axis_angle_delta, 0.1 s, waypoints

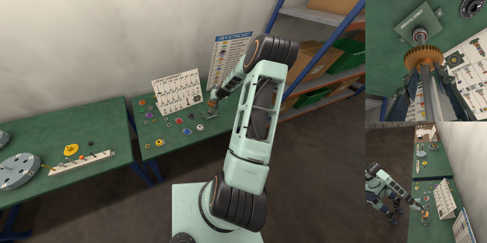R 698 -148 175, 59 -6 -81, 7 100 -2, 35. Base. Camera -3 130 804, 62 -4 -78, -6 -100 0

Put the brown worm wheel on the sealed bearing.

position: 0.0 0.0 -5.0; rotation: 0.55 0.63 0.55 0.1; gripper: 2.6
